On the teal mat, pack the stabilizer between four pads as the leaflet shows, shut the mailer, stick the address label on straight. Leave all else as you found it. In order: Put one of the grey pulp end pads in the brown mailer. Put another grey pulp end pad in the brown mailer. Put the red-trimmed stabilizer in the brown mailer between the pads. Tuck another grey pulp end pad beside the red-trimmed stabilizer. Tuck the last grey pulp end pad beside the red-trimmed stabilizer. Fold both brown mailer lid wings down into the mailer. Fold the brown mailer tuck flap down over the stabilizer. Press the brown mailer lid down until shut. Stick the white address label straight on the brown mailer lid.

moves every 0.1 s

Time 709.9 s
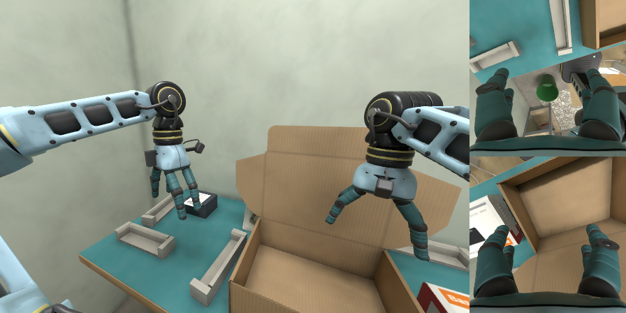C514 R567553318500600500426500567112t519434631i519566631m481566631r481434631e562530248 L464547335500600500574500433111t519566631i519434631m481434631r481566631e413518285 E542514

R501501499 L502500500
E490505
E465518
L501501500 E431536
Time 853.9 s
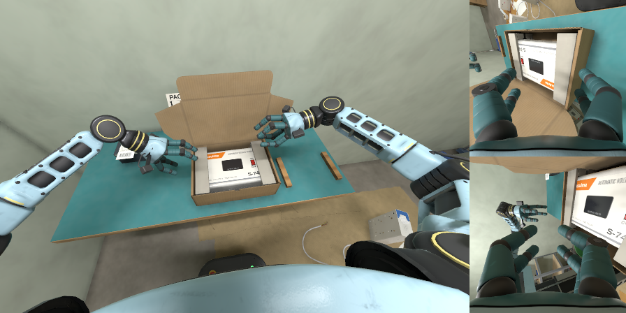C553 R521595344407534485534594505030t519477631i519523631m481523631r481477631e610574285 L455610327563577510424564487093t519554631i519445631m481446631r481554631e384577255 E491553

R502470499e499472501 L502470500e500472500
R502471499e499472501 L502471500e500472500
R502473499e499473501 L501473499e499472499
R501478499e498475501 L501477499e499474498
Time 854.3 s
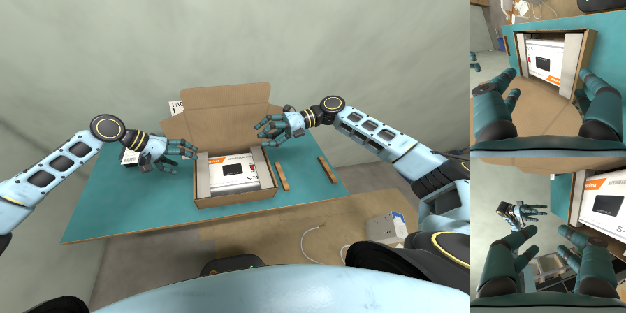C553 R521595343407534485534594505030t519477631i519523631m481523631r481477631e610574285 L455610327563577510424564487093t519554631i519445631m481446631r481554631e384577256 E491553

R501486499e498482501 L501486499e500481498
hold
hold
hold
hold
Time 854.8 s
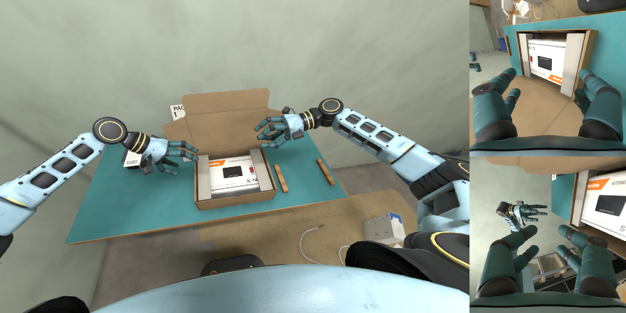C553 R521597343407534485534594505030t519477631i519523631m481523631r481477631e610573285 L455612328563577510424564487093t519554631i519445631m481446631r481554631e384576255 E491553

hold
R502500499502500500500
R502500499506499500500
R504501500511497500500
R505501500516494500500
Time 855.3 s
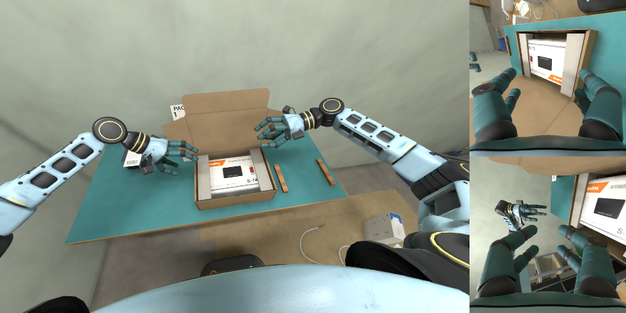C553 R522597344407535486534594511030t519477631i519523631m481523631r481477631e611573285 L455612328563577510424564487093t519554631i519445631m481446631r481554631e384576255 E491553

R507501501522492500500e501495502
R508501501527490499500e502493501
R509500501533488499500e502494501
R511501501537485499500e502495500
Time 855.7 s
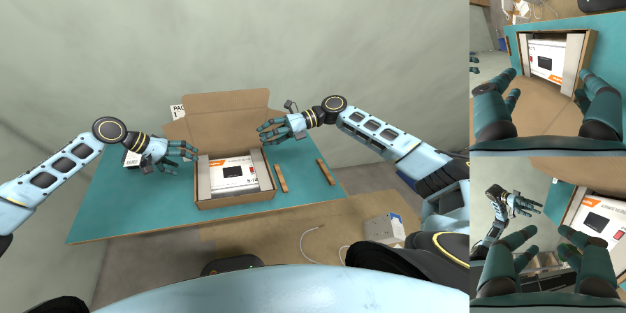C553 R524597344409540487531585543030t519477631i519523631m481523631r481477630e611571284 L455612328563577510424564487093t519554631i519445631m481446631r481554631e384576255 E491553

R512501502542483499500e503494499
R514501503546480498500e504490499
R515500503550477497500e504490499
R517501503553474496500e504491498
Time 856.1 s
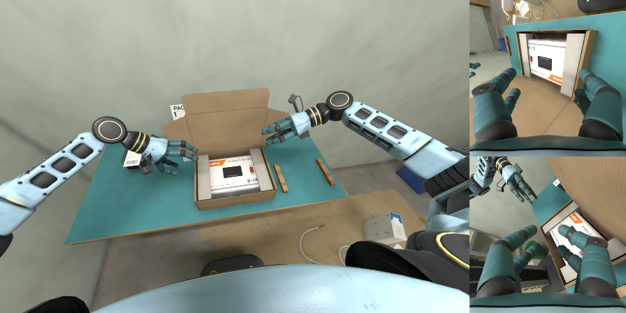C553 R528597346413548490517549586030t519477631i519523631m481523631r481477630e613568283 L455612328563577510424564487093t519554631i519445631m481446631r481554631e384576255 E491553

R518500504555471495500e504492497
R519500504557469495500e504490498
R520500505558466494500e505490496
R521500504559463492500e505490496
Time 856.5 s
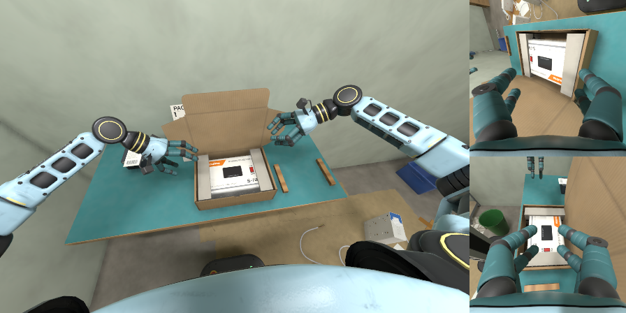C553 R534598347419558495483483597030t519477631i519523631m481523631r481477630e615565282 L455612328563577510424564487093t519554631i519445631m481446631r481554631e384576255 E491553

R523499505559461491500e505490495
R523498505558459490500e505489495
R524498505557457488500e504490496
R524498505556456487500e504492495
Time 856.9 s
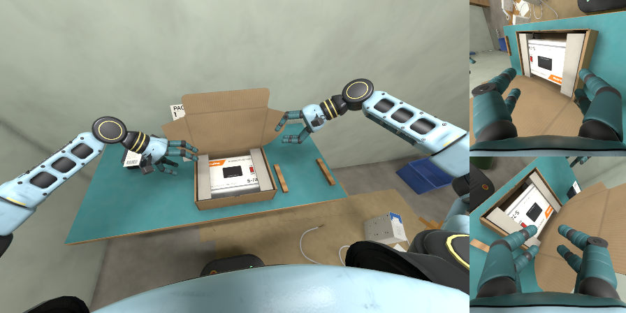C553 R542597350426568503441434545030t519477631i519523631m481523631r481477630e617561279 L455612328563577510424564487093t519554631i519445631m481446631r481554631e384576255 E491553

R524498505554455486500e504491495
R524497505551455485500e504490495
R524496504548455484500
R524496504545456484500
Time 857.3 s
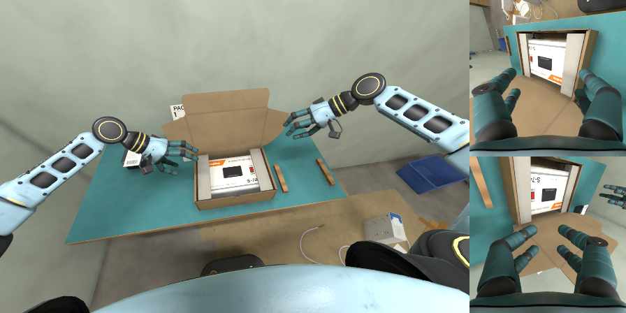C553 R549597352434575510426438474030t519477631i519523631m481523631r481477630e619558277 L455612328563577510424564487093t519554631i519445631m481446631r481554631e384576255 E491553

R523496504542457484500
R522496503539459484500
R521496503535461483500
R519496502532464484500e504492495
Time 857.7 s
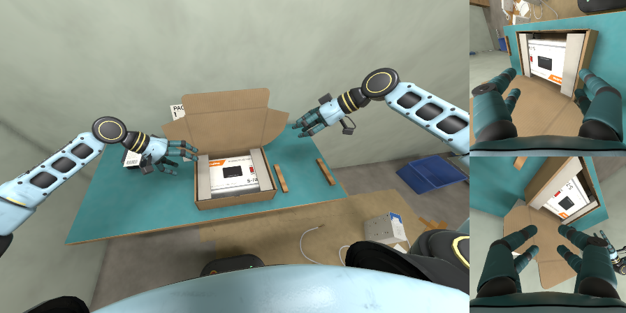C553 R558595354443580518452485414030t519477631i519523631m481523631r481477630e621556274 L455612328563577510424564487093t519554631i519445631m481446631r481554631e384576255 E491553

R517497502528467485500
R516497501524470486500
R515497501521473487500
R513497501517477489500
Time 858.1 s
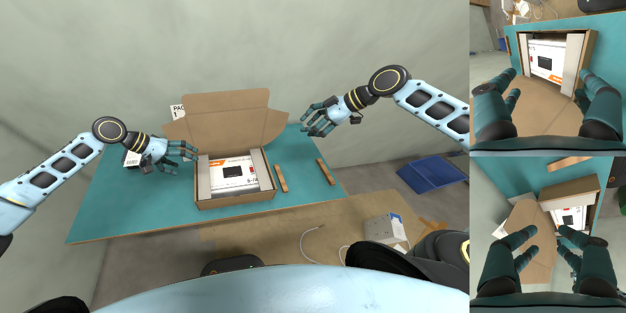C553 R563594355449583523488519403030t519477631i519523631m481523631r481477630e622554272 L455612328563577510424564487093t519554631i519445631m481446631r481554631e384576255 E491553

R510498500514482491500
R508499500510487493500
R506499500507491495500
hold
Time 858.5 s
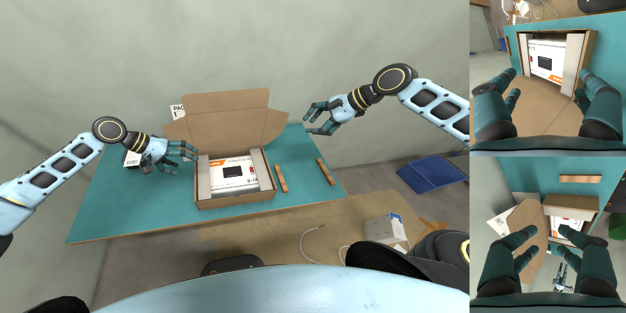C553 R566593355453584526508533406030t519477631i519523631m481523631r481477630e622553271 L455612328563577510424564487093t519554631i519445631m481446631r481554631e384576255 E491553

R502500499502498499500
hold
hold
hold
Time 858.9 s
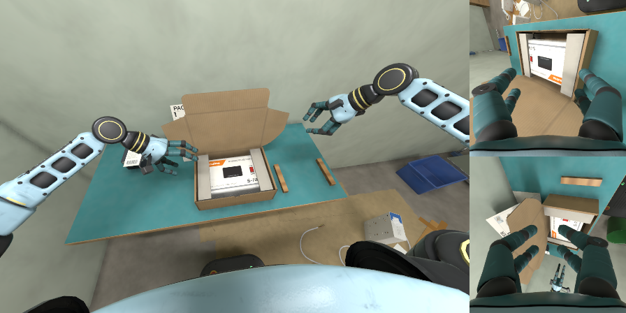C553 R566593355453584526510535407030t519477631i519523631m481523631r481477630e622553270 L455612328563577510424564487093t519554631i519445631m481446631r481554631e384576255 E491553

R501500500t500497500i500502500m500502500r500498500 L494494500509510505500t500488500i500512500m500512500r500489500
R500500502 L487489502517520510500
R499500504t500498500 L481485503523527513500t500488500i500512500m500512500r500489500
R497501507 L480485503524529514500t500488500i500511500m500512500r500489500
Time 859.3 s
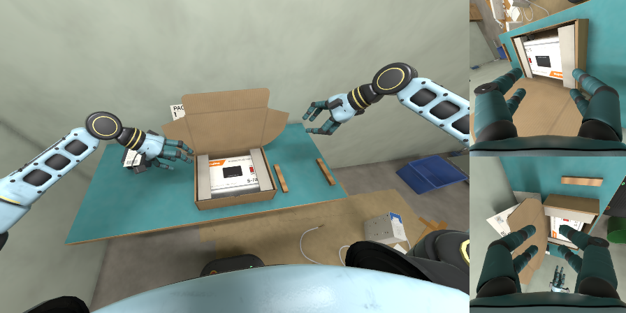C553 R566593356453584526510534407034t519475631i519524631m481525631r481476631e622554271 L452609328559580511419559506073t519544631i519454631m481455631r481546631e383574255 E491553

R494501511i500501500 L480485502524529515500t500488500i500512500m500512500r500489500
R492500515 L480484502524529515500t500488500i500512500m500512500r500489500
R489500518 L480484502524529515500t500490500i500512500m500512500r500488500
R488500520500500500500 L479484503524529515500t500495500i500505500m500505500r500490500
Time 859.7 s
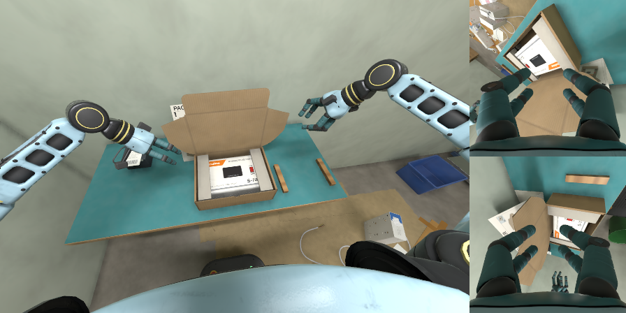C553 R563593361453584526510534407035t519475631i519525631m481525631r481475631e619555277 L443604329548586517422533554044t519529631i519468631m481469631r481533632e381571254 E491553

R489500520 L478484503524529515500t500496500i500505500m500505500r500495500
R490500519e487503521 L477484505524529515500i500503499m500503499r500497499
R491500516e488500519 L478483507525529515500t500493499i500510498m500510498r500492498
R492500514 L480484511525529515500t500497499i500504499m500504499r500495499
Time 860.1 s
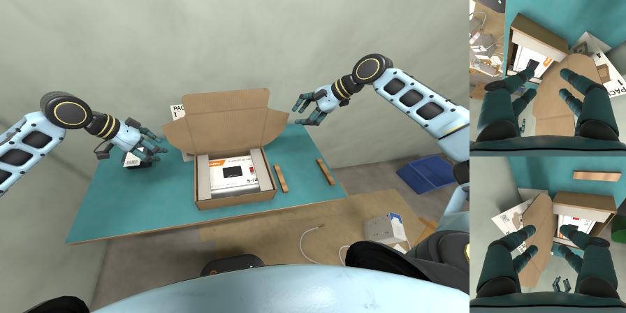C553 R559594368453585525511534406035t519475631i519525631m481525631r481475631e615557284 L435598332540587527444500583034t519525631i519474631m481475631r481526631e379567250 E491553

R492500514 L485486516525529515500t500501500i500501500m500500501r500499500
R492501514 L490489521523528514500m500497501r500502501
R492501514 L496492527517520510500i500498501
R493500514 L501495534509511506500
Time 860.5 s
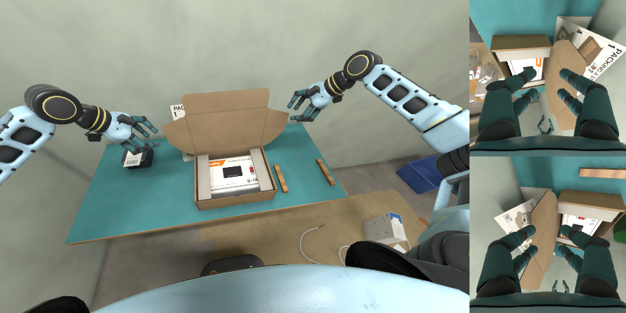C553 R555594373453585525511534406035t519475631i519525631m481525631r481475631e611558289 L430594339537585538476469592033t519525631i519475631m481475631r481524631e379567251 E491553

R493500514 L508498548r500501500e521504541
R493500513 L514499558
R495501509 L513499546
L509500524
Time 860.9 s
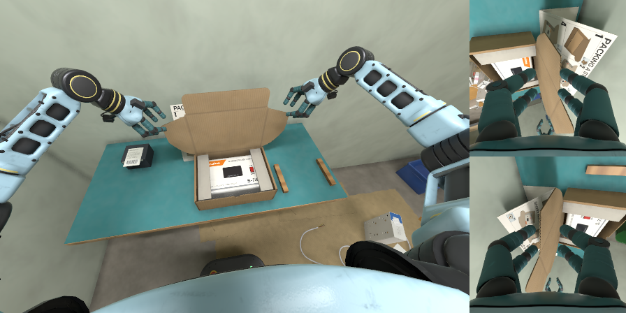C553 R553593378453585525511534406035t519475631i519525631m481525631r481475631e607558293 L432593354537584538480467592034t519525631i519475631m481475631r481525631e387567266 E491553

hold
hold
hold
hold
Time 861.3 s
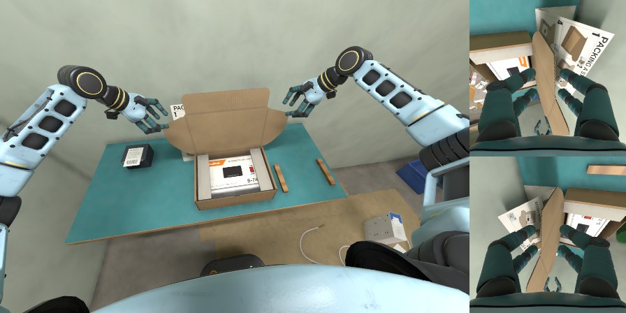C553 R552593378453585526510534407035t519475631i519525631m481525631r481475631e607558294 L433593358537584539480466592034t519525631i519475631m481475631r481525631e388567268 E491553

hold
R497508504 L504508506
R493516508499500501500 L507516512
R489523511 L510522515
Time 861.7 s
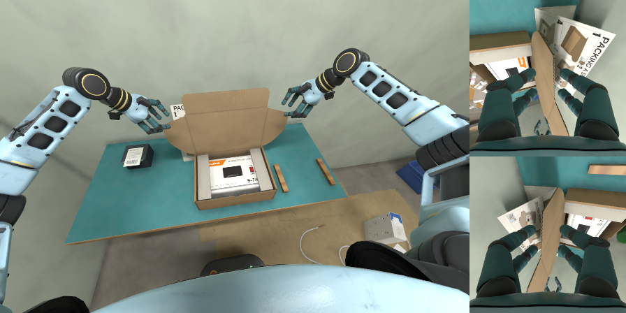C553 R551595380453584525510534407035t519475631i519525631m481525631r481475631e606559295 L434595360537584539480466592034t519525631i519475631m481475631r481525631e390568269 E491553

R488525510 L511524514
R488524508 L512523511
R489522505501500500500 L512522509
R493516503 L509515505
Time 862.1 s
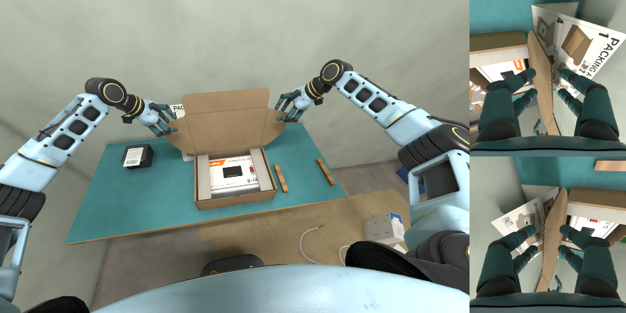C553 R547603383452584524510533406035t519475631i519525631m481525631r481475631e602562298 L437603364537584539480466592034t519525631i519475631m481475631r481525631e394571272 E491553

L505508502
hold
hold
L501499499
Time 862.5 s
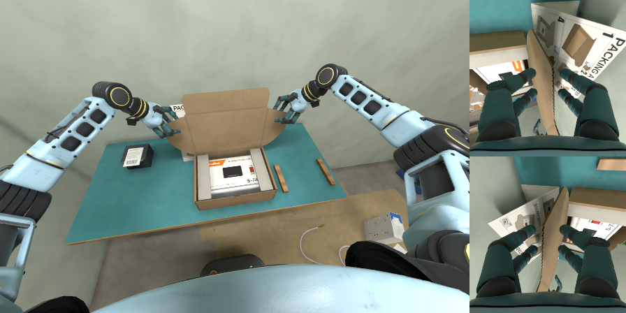C553 R545606383453584525510534406035t519475631i519525631m481525631r481475631e601563298 L438606366537584539479466592034t519525631i519475631m481475631r481525631e395572272 E491553

hold
Rt500505500i500496500m500496500r500504500 Lt500495500i500505500m500505500r500495500
hold
Rt500505500i500496500 Lt500495500i500505500m500505500r500495500
R501500499t500505500i500496500m500496500r500504500 Lt500495500i500505500m500505500r500495500
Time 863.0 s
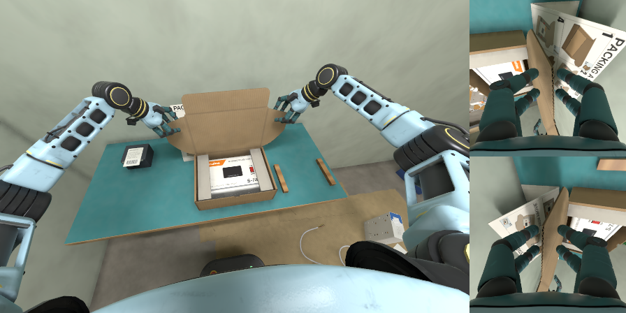C553 R545606383453584525510534406026t519480631i519522631m481522631r481479631e601563298 L438606366537584539479466592024t519520631i519479631m481480631r481521631e395572273 E491553

Rt500505500i500496500 Lt500495500i500505500m500505500r500495500
Rt500505500i500496500m500496500r500504500 Lt500495500i500505500m500505500r500495500
Rt500505500i500496500m500496500r500504500 Lt500495500i500505500m500505500r500495500
Rt500505500i500496500 Lt500495500i500505500m500505500r500495500
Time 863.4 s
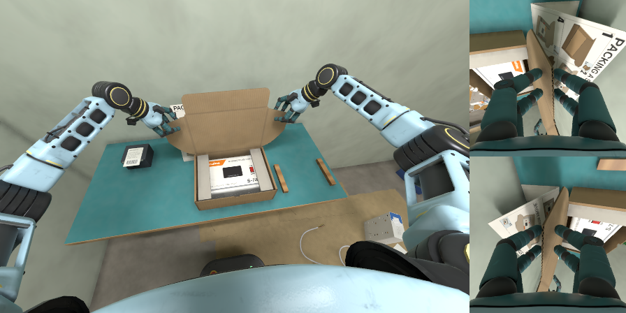C553 R545606383453584525510534406015t519486631i519517631m481517630r481483630e601563298 L438606366537584539479466592013t519514631i519485631m481485631r481515631e395572272 E491553

Rt500505500i500496500m500496500r500504500 Lt500495500i500505500m500505500r500495500
Rt500505500i500496501m500496501r500504501 Lt500495500i500505500m500505500r500495500
Rt500505500i500496501 Lt500495500i500505500m500505500r500495500
Rt500505500i500495500m500496500r500504500 Lt500495500i500506500m500505500r500495500
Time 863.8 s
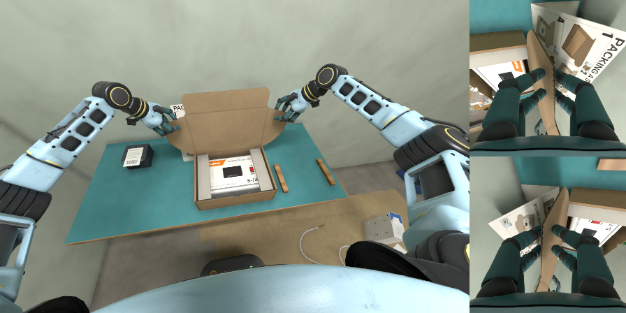C553 R545606383453584525510534406005t519492631i519513632m481514631r481487631e601563298 L438606366537584539479466592003t519508631i519489632m481491631r481511632e395572272 E491553

Rt500505500i500494500m500495500r500505500 Lt500495500i500500499m500505500r500500499
Ri500494500m500495500r500505500 Lt500499500i500503499m500501500r500498499
Rt500500499i500499499m500495500r500505500 Lt500492496i500515493m500511494r500486493
Rt500500499m500495500r500500499 Lt500486491i500526486m500522487r500475486
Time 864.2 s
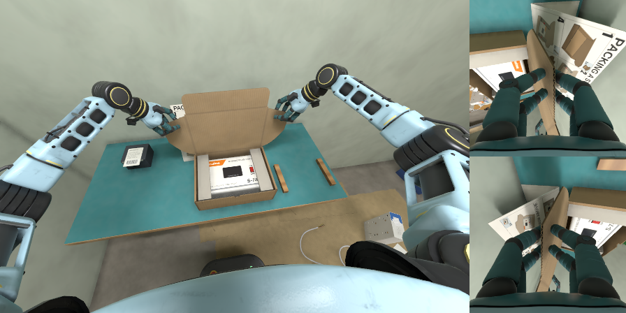C553 R545606384453584525510534406002t519494631i519512632m481508631r481490632e601563298 L438606366537584539479466592000t519506631i519490631m481494630r481509631e395572273 E491553

Rt500505498i500491497m500495498r500506498 Lt500481488i500532480m500528481r500469481
Rt500513495i500479491m500485492r500517492
Rt500520490i500469483m500475484r500528484 Lm500526483
Rt500521487i500467479m500472481r500530480
R502500496500504501500m500473482r500529481 L502499496501496499500
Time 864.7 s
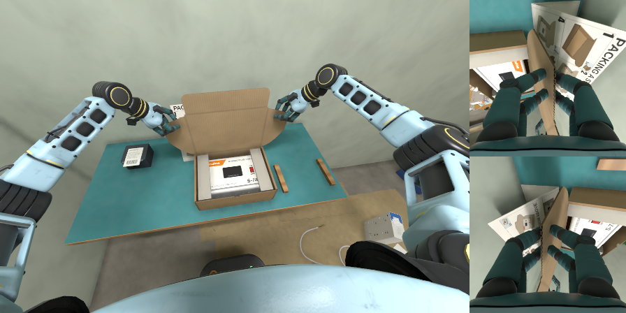C553 R545606383453585525510533406000t519495631i519509631m481506630r481492631e601563298 L439606366537584539479467592000t519505630i519491631m481495630r481508630e395572273 E491553

R502500491500511504500i500468480e512497490 L503499492502489497500
R502500486500517507500m500474483 L505499487502483495500
R501500483500520508500 L506499484503479493500
R500500483500521509500 L507500484503478492500
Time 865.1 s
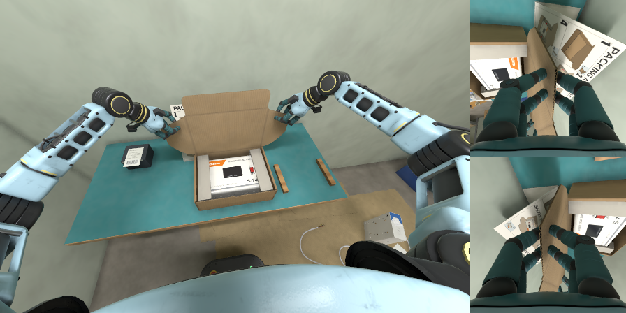C553 R546606380453582533493533406000t519495631i519508631m481506630r481492631e607562293 L439606362533582546463466586000t519506630i519492630m481494630r481508631e391574268 E491553

R498500484500522509500i500471482 L509500485503478491500i500528483
R497500485500522510500 L510500486502478491500
R496500485500522510500 L511499487502478491500
R494500486500521511500i500472483m500472481r500527482 L512499488502478490500i500526484m500528481r500472482
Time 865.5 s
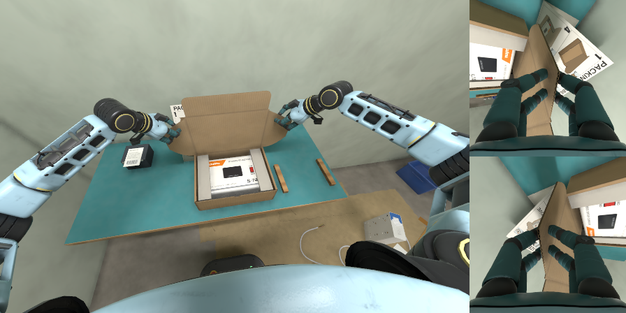C553 R546607375457579545465531412000t519494631i519507630m481507631r481493631e612562287 L441607358526578556438469572000t519507630i519494630m481494631r481507631e388576262 E491553

R493500486500522511500 L513499489503478490500
R492500486500522511500i500474484 L514499489503478490500
R491500486500522512500 L515499490504478490500i500524485
R491500487500521512500 L516500491504478489500
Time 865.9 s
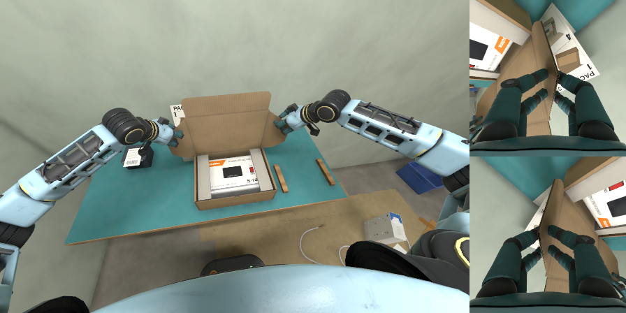C553 R544607371463575555440526424000t519494631i519506630m481506630r481493631e615561283 L444607354517575564419474552000t519507630i519494629m481494630r481507631e388579261 E491553

R490500488501521512500i500475485 L516500491504478489500
R490500489501521511500 L516500492504478490500
R490500489502522511500 L516500492505479490500i500523487r500471480
R489501489502522511500 L516500492505479490500
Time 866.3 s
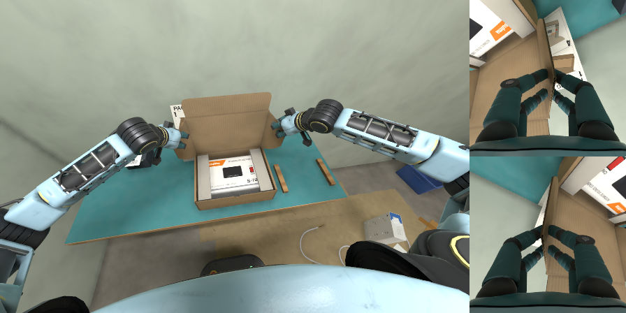C553 R541607367471572563420518443000t519494631i519506630m481506630r481493631e615563282 L448607352506572569405482527000t519507630i519494629m481494630r481508631e392583262 E491553

R489501489502522511500 L516501492505478490500
R489501490502522511500 L516501493505478491500
R490502490503522511500 L516501493506478491500
R491503490503521511500e491510509 L516502492506479492500
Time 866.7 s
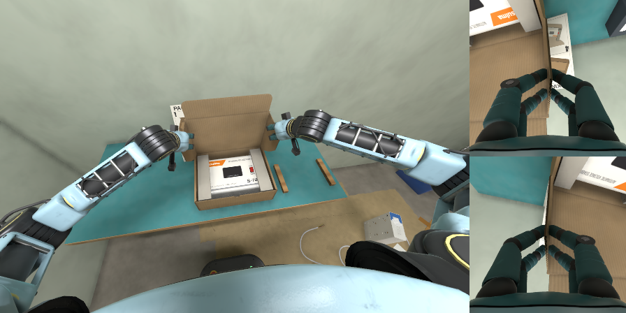C553 R537608363481570569406508466000t519494630i519507630m481506631r481493631e613566284 L452608349495570571400492501000t519506630i519494629m481494631r481507631e398589264 E491553

R492504488504519510500 L515504490506481492500
R495507483505515508500 L513507484507485494500
R500512477507509506500i500474486m500471480 L511512477508491497500
R504517472509503503500 L508517471509497500500
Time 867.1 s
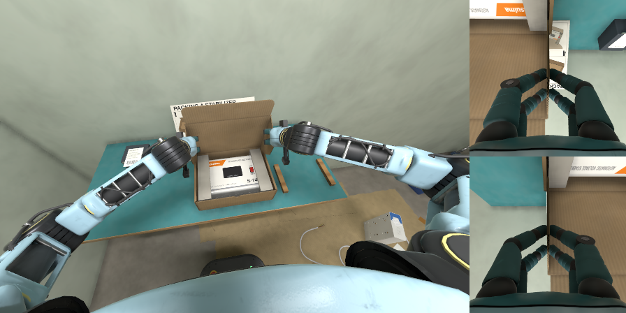C553 R535610357488566574401500484000t518495630i519507630m481507631r481494630e612569285 L456610345487566574402500482000t518506630i519494630m481494631r481507631e403594264 E491553

R508521471510499501500 L506521469509501502500
R509524472509496500500 L504524470508504503500
R510527474509494499500 L502527471507506505500
R510529475508495498500 L502529472507506505500
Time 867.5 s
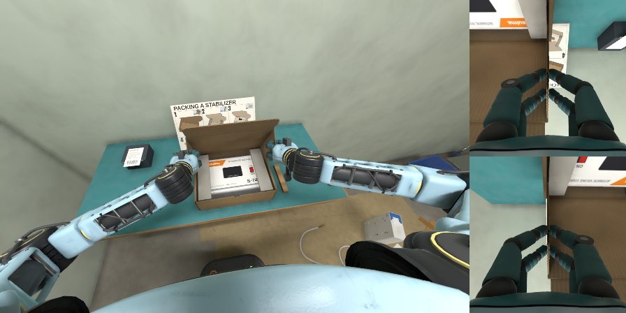C553 R537616349485558580402501481000t518494630i519507631m481507630r481494630e617570277 L457616336487558580401499484000t518506630i519493631m481494630r481506630e399597255 E491553

R509531475507497499500 L503532473506504504500i500526484m500528481r500473482
R506527480505499499500t500522487i500473483 L504528478504502502500
R505519488 L503519486
Rt500521488i500470481r500525484
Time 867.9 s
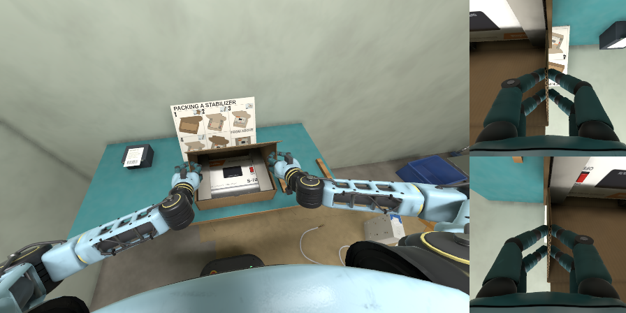C553 R539625342482548586403504477000t518496630i519509632m481507629r481494629e618572273 L458624328489549587401496489000t518505630i519492631m481494629r481506630e396599248 E491553

hold
Li500528482m500528482r500474483
hold
R504506499 L501506497
R504515495499501500500 L502515493499499501500e499501498
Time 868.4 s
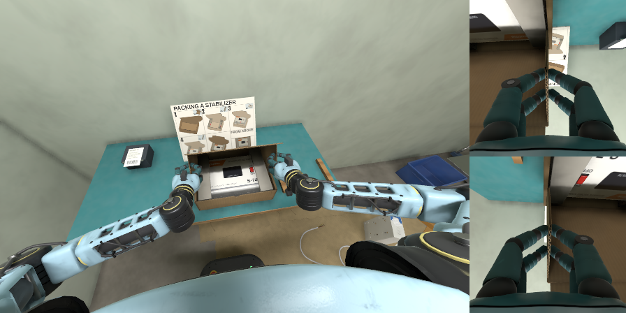C553 R539625341482548586403504477000t518496631i519509632m481507629r481494629e618572273 L458625328489548587401496489000t518505630i519492631m481494629r481506629e396599247 E491553

R505525490501501500500 L502525488501499501500
R506533487503502501500i500470480m500472482r500524485 L503533485503499501500
R505537487503502501500 L503537485503499500500
R505537488504502501500 L503537487504499500500
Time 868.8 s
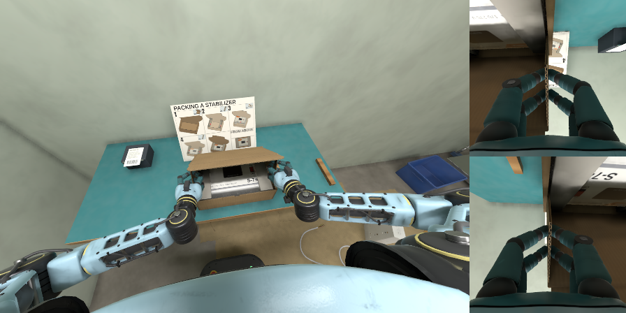C553 R540633337482542589402503479000t518498630i519507632m481506629r481496628e617577272 L459633324487543590401497487000t518503629i519494631m481495629r481504628e397601244 E491553

R504535489504502501500r500522488 L503536488504499500500m500526484r500477486
R504527493 L502528492
R503517497
hold
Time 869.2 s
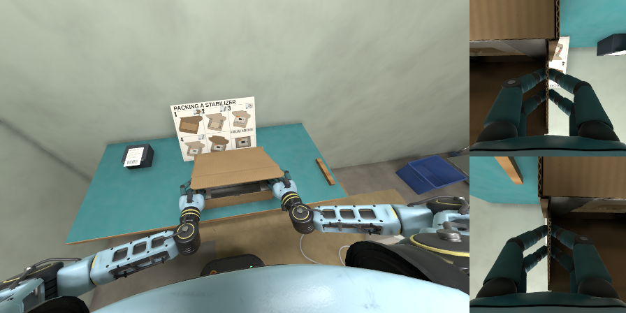C553 R540641334482536592402503480000t518496631i519508632m481507629r481495628e614582271 L460641321487536592401498487000t518505630i519494631m481495629r481505628e399604241 E491553

L501506500496499500500
hold
hold
hold
Rt500512494i500483492m500485493r500512495 Lt500490495i500515492m500514493r500487494
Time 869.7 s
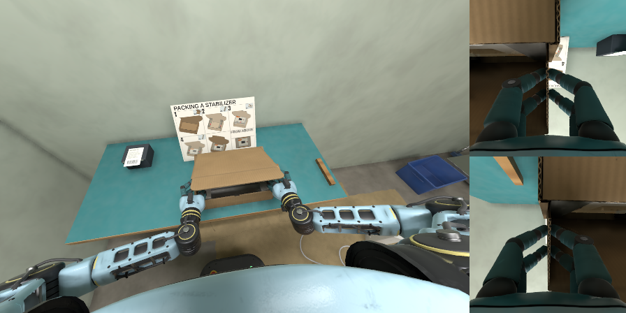C553 R540642334482536592402503480000t518495631i519508632m481507629r481495629e614583271 L460641321486536592401498486000t518506631i519493631m481494629r481506629e400605241 E491553

Rt500501500i500501500m500501500r500500499 Lt500500499i500501500m500499500r500499500
Rt500498500i500502500m500502500r500498500 Lt500502500i500498500m500498500r500502500
Rt500496499i500504499m500504500r500496500 Lt500504500i500496500m500496500r500504500
Rt500487499i500510498m500510500r500489501 L500502501t500511500i500488499m500489500r500511500
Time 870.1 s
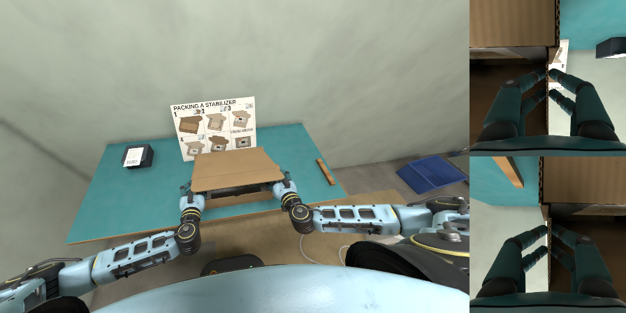C553 R540642334483538591402503480004t518492631i519512632m481511629r481492629e614582271 L460642320486539591401497486003t518510631i519490632m481491629r481510629e400604241 E491553

Rt500482499i500515498m500519501r500481502 Lt500515500i500483499m500483501r500518501
R502500499500500500500t500487500i500511499m500515501r500487502 Lt500511500i500488499m500488501r500512501
Ri500505500m500506501r500493501 Li500494499m500494501r500506501
Rm500499500 Li500499500
hold
